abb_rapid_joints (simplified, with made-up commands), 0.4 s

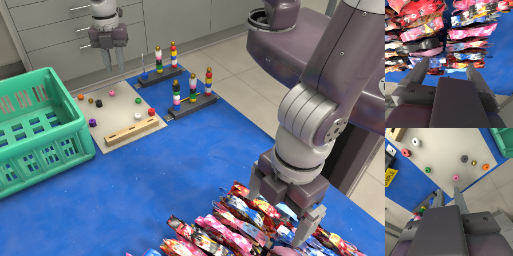R joints 37 29 39 74 6 40 -100, 408 -433 93, 1 8 -100, 85 -53 -3, 26. L joints -2 18 30 113 0 19 2, 374 178 107, 0 0 -100, 0 -100 0, 94. Torso joints 769. Base. Camera 650 329 566, -41 -61 -68, -83 56 0
T_ROB_R: MoveAbsJ [37.2,29.1,38.8,74.0,6.1,40.4,-100.1], v10, fine, tool0;
T_ROB_R: g_MoveTo 26.0;
T_ROB_L: MoveAbsJ [-1.8,17.5,30.4,112.6,0.0,19.5,1.8], v10, fine, tool0;
T_ROB_L: g_MoveTo 94.0;
Set_torso [769.4];
Set_base [0.0,0.0,0.0];

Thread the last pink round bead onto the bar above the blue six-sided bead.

T_ROB_R: MoveAbsJ [33.0,37.7,38.3,68.3,0.6,35.8,-79.6], v150, fine, tool0;
T_ROB_R: g_MoveTo 26.4;
T_ROB_L: MoveAbsJ [-1.7,17.4,30.5,112.7,0.0,19.4,1.7], v10, fine, tool0;
Set_base [0.0,0.1,0.0];
